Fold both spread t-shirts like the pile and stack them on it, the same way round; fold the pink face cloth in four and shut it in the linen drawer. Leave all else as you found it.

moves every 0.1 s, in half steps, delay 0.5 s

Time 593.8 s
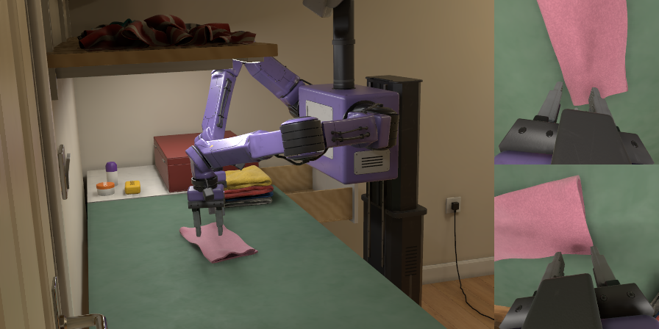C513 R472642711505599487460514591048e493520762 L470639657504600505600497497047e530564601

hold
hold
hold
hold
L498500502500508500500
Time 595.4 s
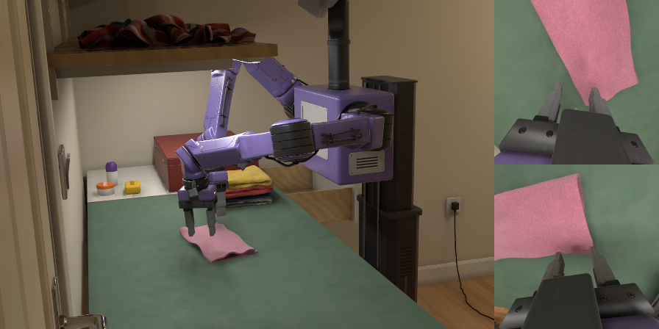C513 R473642711503599486460514591048e492517760 L465639658507600505597495478047e523565602

L484500542503536496500
R498502500497500506500 L484500544501538496500
R498502500 L483500546500538498500
R496504499497500504500 L481500548500538498500e475518549
R498504500497500504500 L481500552501536496500
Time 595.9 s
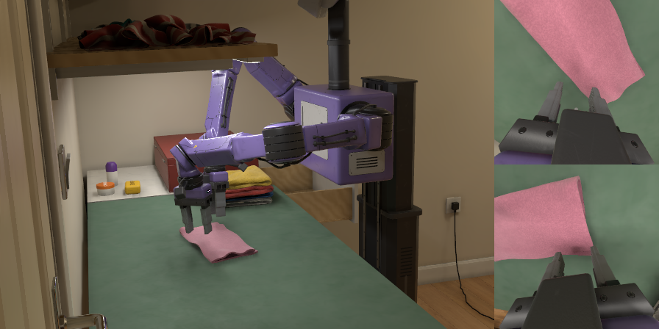C513 R472642711501599485460514590048e493517759 L462639664510599504589493455047e519568608

R498506500 L480502554501536496500
R498506500499500504500 L478504559499536496500
R496508501 L477506567499536496500
R496510501499500504500 L476508573499534496500
R496512501 L477510576499532496500
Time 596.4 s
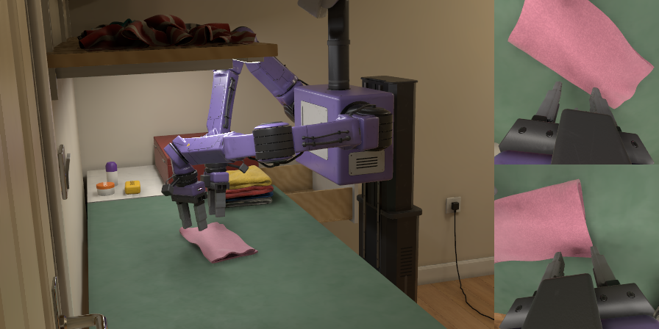C513 R472643711497599483459514590048e494516757 L459639673513599501574491434050e513569617

R496512501 L478512572499530496500
R496512501498500502500 L480518568499530496500e490526600
R496512501 L486530561498522498500
R496512501498500502500 L489542553498514500500
R498510502500500502500 L493536535500508500500
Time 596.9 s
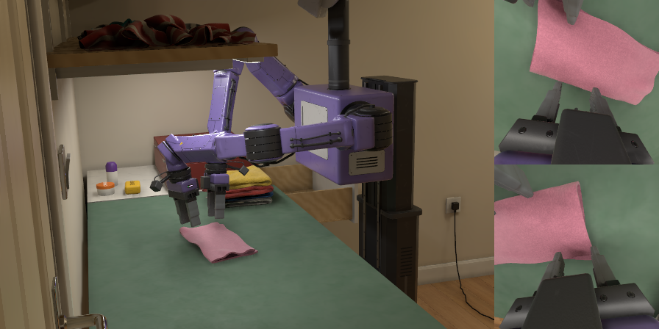C513 R471644711495598483459514590048e494516754 L454640686517599497553488416050e507573636

L495522520
hold
L500502502500500502500
hold
hold
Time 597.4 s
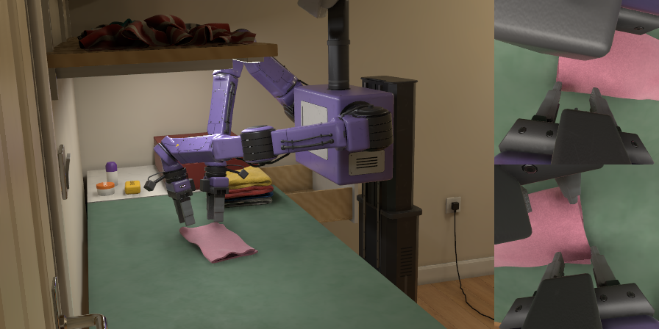C513 R470647711494598482459514590048e493518753 L451645699519598493539486409050e506578653

R498506502 L497508504
R496512501 L497516506
R495520503 L499522508
R495520503 L499522506
R498516502
